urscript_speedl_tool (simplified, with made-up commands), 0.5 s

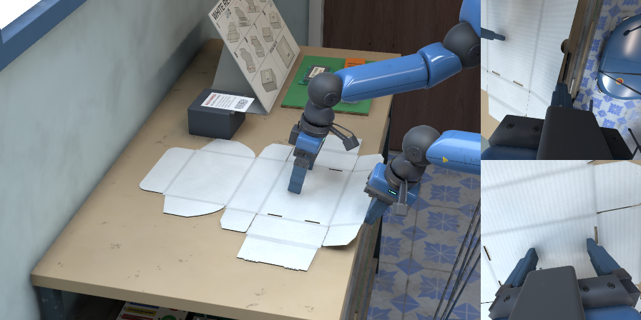R 116 958 1515, -20 98 7, 32 0 95, 94. L 249 954 1347, -33 90 28, 89 40 -23, 0. Base. Camera 976, -1 52 86, 100 2 0

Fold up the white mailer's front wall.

right: speedl(in_tool([0.000, 0.000, 0.000, 0.00, 0.00, 0.00]), a=5)
right: rq_move(0)
left: speedl(in_tool([0.012, -0.093, -0.036, -0.27, 0.00, 0.01]), a=5)
left: rq_move(252)
set_base([0.000, 0.000, 0.000])
